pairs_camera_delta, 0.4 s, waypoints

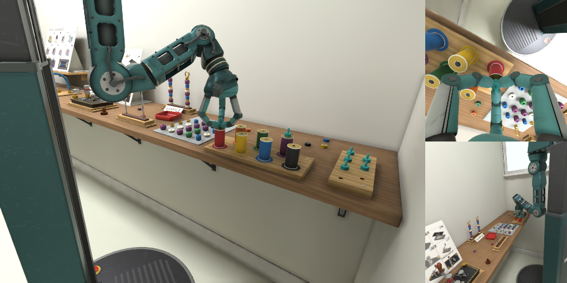R 21 -42 679, -2 93 36, -79 -23 56, 12, tips 0 -15 135, 12 7 136, -13 7 136. Base. Camera 278, 3 -93 -36

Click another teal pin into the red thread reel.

position x=+0 y=+11 z=+4 rotation rx=+0.0 ry=+0.0 rz=+0.1 grip=-12 thumb thumb_x=+0 thumb_y=+8 thumb_z=-6 index index_x=-12 index_y=-8 index_z=-10 middle middle_x=+11 middle_y=-8 middle_z=-9 | base forward=+0 left=+0 turn_left=+0.1
